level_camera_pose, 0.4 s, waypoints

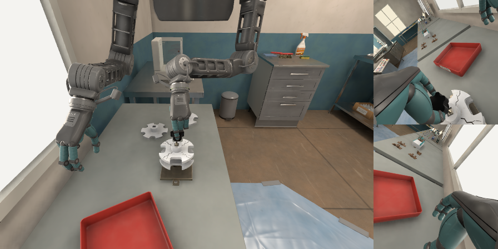R -282 353 358, 0 100 1, -27 1 -96, 57, tips 15 11 124, 24 82 125, 6 83 125, -10 40 66. L -32 360 488, 0 100 0, -9 0 100, 18, tips 15 -24 124, 16 -69 125, 7 -45 62, -10 -44 55. Base. Camera 1407, 0 55 83, 100 0 0
R430588339500600501473501404057t500500500i500500500m500500500r500500500 L492590372500600500491500600018t500500500i500500500m500500500r500500500 B500500500

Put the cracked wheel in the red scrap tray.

R460591356500600501473501404057 L511577338500600500491500600004t502481495i503521493m500499500r500500499
